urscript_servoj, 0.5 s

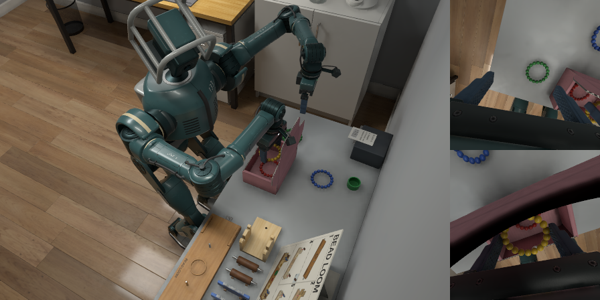R joints 99 5 -85 95 -80 93 -89, 369 69 110, -1 2 -100, 1 -100 -2, 80. L joints 131 70 -110 118 -69 99 -115, 363 307 165, 0 -1 -100, 30 -95 1, 104. Torso joints 265. Base. Camera 792 -619 1127, -43 46 -78, 78 62 -6
servoj([1.7307, 0.0800, -1.4895, 1.6575, -1.3974, 1.6318, -1.5564]) # right
rq_move(70) # right
servoj([2.2807, 1.2147, -1.9272, 2.0584, -1.2113, 1.7299, -2.0041]) # left
rq_move(14) # left
set_torso([0.265])
set_base([0.000, 0.000, 0.0000])

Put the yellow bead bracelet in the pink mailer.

servoj([1.6378, 0.0867, -1.5725, 1.6803, -1.4992, 1.5479, -1.5794]) # right
rq_move(77) # right
servoj([2.2812, 1.2164, -1.9269, 2.0596, -1.2111, 1.7301, -2.0040]) # left
set_base([0.000, 0.000, 0.0001])
